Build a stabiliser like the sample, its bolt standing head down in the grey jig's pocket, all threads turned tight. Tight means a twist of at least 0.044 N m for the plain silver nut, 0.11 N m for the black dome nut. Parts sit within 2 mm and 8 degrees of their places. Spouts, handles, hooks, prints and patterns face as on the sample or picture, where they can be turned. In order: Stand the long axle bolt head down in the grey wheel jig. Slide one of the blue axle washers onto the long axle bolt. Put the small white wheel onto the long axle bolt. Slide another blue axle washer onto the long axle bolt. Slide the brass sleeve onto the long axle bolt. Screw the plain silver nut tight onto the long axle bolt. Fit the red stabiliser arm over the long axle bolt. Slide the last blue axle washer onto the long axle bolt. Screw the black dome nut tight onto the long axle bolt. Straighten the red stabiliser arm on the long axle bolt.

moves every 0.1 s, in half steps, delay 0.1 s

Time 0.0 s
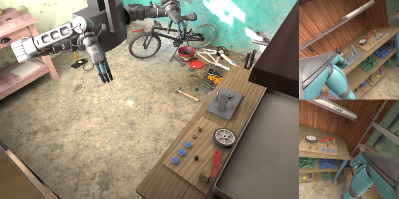C545 R444643441514599504535499406096t515488623i521606624m504606625r487607622e342626467 L533653542499599485436511576096t515512623i521394624m504394625r487393622e540655643

hold
Lm500502500
Li498500500m500519499r500511501
Li496500500m500544485r500542494
Li495500500m502555462r502563467
Lm502541456r503551448
Li498500500m502518469r503524456
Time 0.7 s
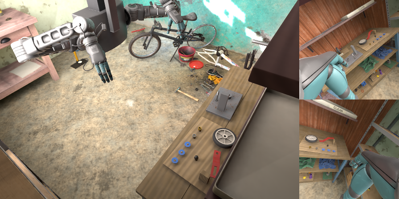C545 R444643441514599504535499406096t515488623i521606624m504606625r487607622e342626467 L533653542499599485436511576076t515512623i517395624m505447599r488449603e540655643

Lr501504478
Lm500501494r500500492
Lm500500495r500499496
R500496500 L500496500r500499497
R500482500e500482500 L500482500e500482500
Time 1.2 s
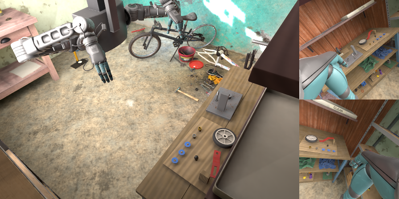C545 R444643441514599504535499406096t515488623i521606624m504606625r487607622e342626467 L533653542499599485436511576072t515512623i516395624m506457575r490460567e540655643

R500464500e500464500 L500466500e500464500
R500452500e500452500 L500452500e500454500
R500448500e502448501 L500446500e501452496
R500448500e502450501 L500446500e501452496
R500452500e502454501 L500454500e500454500
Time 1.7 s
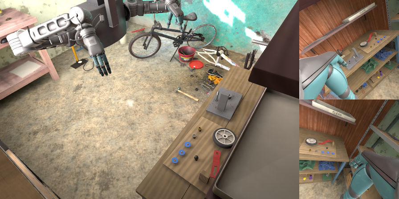C545 R444632441514599504535499406096t515488623i521606624m504606625r487607622e342616467 L533641542499599485436511576072t515512623i516395624m506457574r490460566e541646642

R500460500e500460500 L500460500e500458500
R500466500e498464499 L500464500e499462502
R500476500e498472496 L500476500e499468504
L500490500
hold
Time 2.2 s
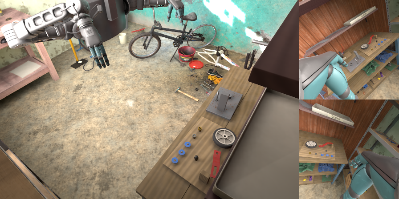C545 R444623441514599504535499406096t515488623i521606624m504606625r487607622e342606467 L533632542499599485436511576072t515512623i516395624m506457574r490460566e540635642

hold
hold
hold
B500500499
B503500493
B507500483
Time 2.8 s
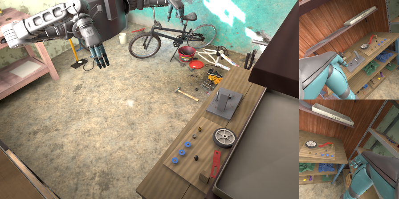C545 R444623441514599504535499406096t515488623i521606624m504606625r487607622e342606467 L533632542499599485436511576072t515512623i516395624m506457574r490460566e540635642

B511500472
B515500461
B519501452
B523502443
B527503436
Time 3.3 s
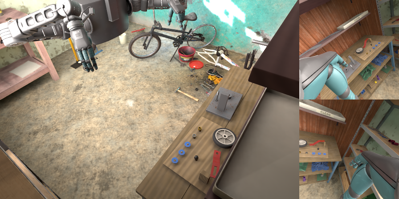C545 R432623434514599502524499403096t515488623i521606624m504606625r487607622e334606472 L532632525497599485445511583072t515512623i515395624m506457574r490460566e551635624

B529505429
B531507425
B532508422
B532510420
B531513419
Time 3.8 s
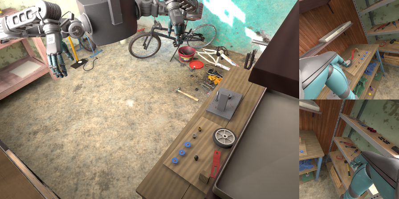C545 R405623426515599499498499400096t515488623i521606624m504606625r487607622e320606489 L525632488493599487469511594072t515512623i515395624m506457574r490460566e570635578

B530515421
B528515424
B525515428
B522516433
B518515441
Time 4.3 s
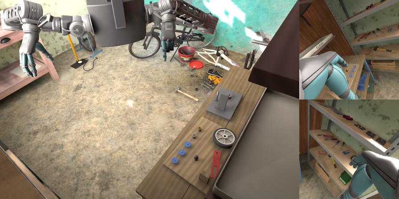C545 R378623429514599494470499405096t515488623i521606624m504606625r487607622e314606514 L511632454489599489497511599072t515512623i515395624m506457574r490460566e579635528

B515513449
B512511458
B509509468
B506506479
R500500500 B502503490
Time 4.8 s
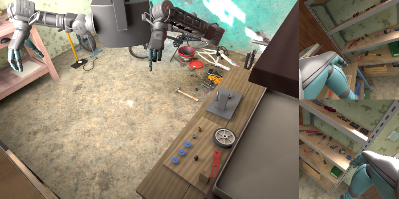C545 R363623438512599492453499412096t515488623i521606624m504606625r487607622e316606532 L498632438488599491515511598072t515512623i515395624m506457574r490460566e578635499

hold
hold
hold
hold
hold
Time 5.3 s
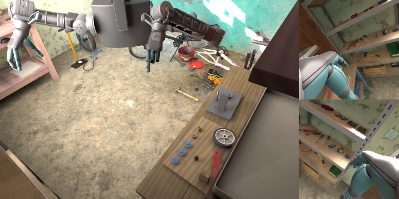C545 R362623439512599492451499413096t515488623i521606624m504606625r487607622e316605534 L497632437487599491517511598072t515512623i515395624m506457574r490460566e578635496

E504502
E522509
E552521
E586535
E616547
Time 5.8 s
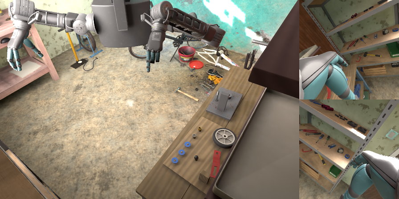C545 R362623439512599492451499413096t515488623i521606624m504606625r487607622e316605534 L497632437487599491517511598072t515512623i515395624m506457574r490460566e578635496

E633554
E636555
E624550
E597539
E561524
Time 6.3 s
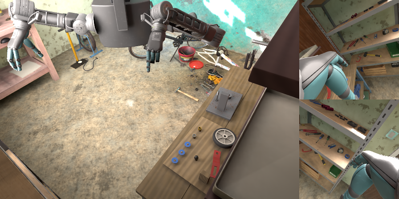C545 R362623439512599492451499413096t515488623i521606624m504606625r487607622e316605534 L497632437487599491517511598072t515512623i515395624m506457574r490460566e578635496

hold
hold
hold
hold
hold
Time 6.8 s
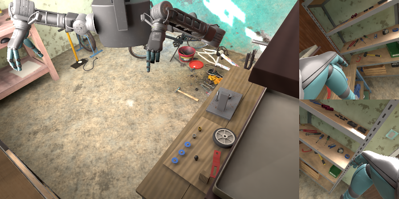C545 R362623439512599492451499413096t515488623i521606624m504606625r487607622e316605534 L497632437487599491517511598072t515512623i515395624m506457574r490460566e578635496

hold
L514508505501496501500t500496501i500504501
L531518511500490503500t500488501i500511501
L554532519501480504500t500488501i500512501
L570544525502474507500t500487500i500513500
L583552529503470508500t500488500i500513500
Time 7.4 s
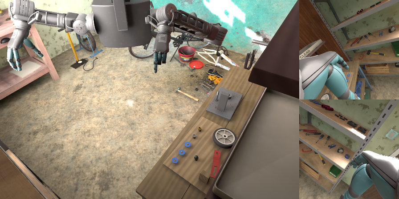C545 R362623439512599492451499413096t515488623i521606624m504606625r487607622e316605534 L505637440486599491506510599054t515501624i516407625m506457574r490460566e583637502

L590556534503468508500t500487500i500513500
L593556534502468510500t500486500i500513500
L593556534500468508500t500488500i500512500
L593556534500468508500t500490500i500511500
L593558534500468508500t500492500i500504500
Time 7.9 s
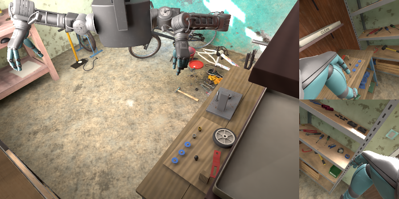C545 R362623439512599492451499413096t515488623i521606624m504606625r487607622e316606534 L529652449481597486477509597025t515481624i516427625m506457574r490460566e597634534

L593558534500468508500t500498500i500504500e497430625
L593556534500466508500t500497500i499502500e487438609
L593554534497466509500t500498499i500504499m500500499r500500499
L593558534497468509500t500498500i500501500m500500501r500501500
L593556534497468509500t500497500i500503500m500500499r500500499
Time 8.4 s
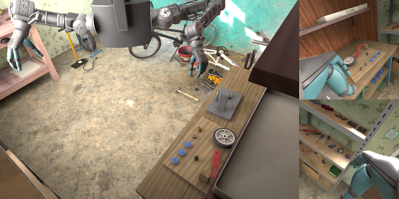C545 R362623439512599492451499413096t515488623i521606624m504606625r487607622e316606534 L553667457478595479448507585016t515475624i515432625m506457573r490460565e596616566

L593556534496468507500t500498500m500500498r500500498
L591556535496466507500i500502500m500499500r500499500
L590556534496466507500t500501500i500498500m500500502r500500501
L584554531496470507500m500500502
L576548528496474504500
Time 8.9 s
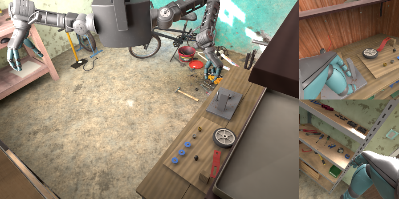C545 R362623439512599492451499413096t515488623i521606624m504606625r487607622e316605534 L578682466478593469425504566014t515474624i516433625m506457574r490460565e590608580

L557538522497478503500
L536528512497484503500
L516516504
hold
hold
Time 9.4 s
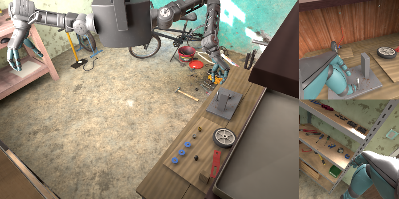C545 R362623439512599492451499413096t515488623i521606624m504606625r487607622e316605534 L589690470480591464416504555015t515474624i516432625m506457574r490460566e589609583

hold
L500508492
L502516480
L504526467
L505532460
L504536467
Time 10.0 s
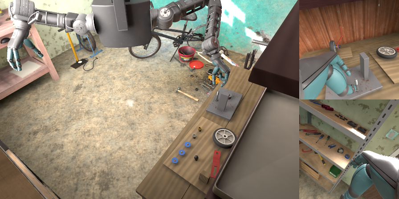C545 R362623439512599492451499413096t515488623i521606624m504606625r487607622e316605534 L589693466480591464416504555015t515474624i516432625m506457574r490460566e592612578

L502534480
L501530493
L500524497
L500512500
hold
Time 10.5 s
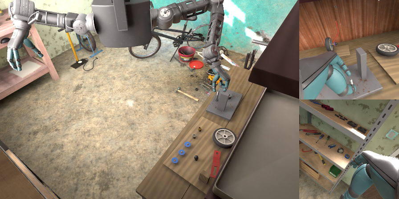C545 R362623439512599492451499413096t515488623i521606624m504606625r487607622e316605534 L590701461480591464416504555015t515474624i516432625m506457574r490460566e595617571

hold
L500500500
Lt500495500i500504500
hold
Li500504500
Lt500496500i500504500
